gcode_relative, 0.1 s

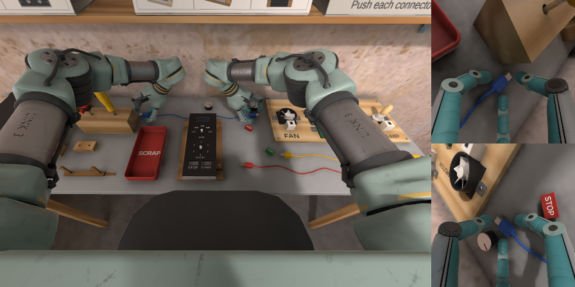R 603 -149 23, 5 -62 -79, -6 78 -62, 43, tips 0 -29 147, 26 14 147, -26 14 147. L 607 289 23, 2 62 -79, 2 79 62, 43, tips 0 30 147, 25 -14 146, -26 -15 146. Base. Head 0 54. Camera 100 1 520, 58 0 -82, 0 -100 0

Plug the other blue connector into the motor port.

T1 G91 G1 X0.0 Y0.0 Z0.0 A0.0 B0.0 C0.0 S36.1
T1 M100 (thumb) 0.0 5.9 0.1
T1 M100 (index) -4.3 -2.4 -0.2
T1 M100 (middle) 4.3 -2.4 0.0
T2 G91 G1 X-0.1 Y0.1 Z-1.1 A0.0 B0.0 C0.0 S36.4
T2 M100 (thumb) 0.0 -6.0 0.0
T2 M100 (index) -5.2 2.3 -0.3
T2 M100 (middle) 4.1 3.1 -0.3
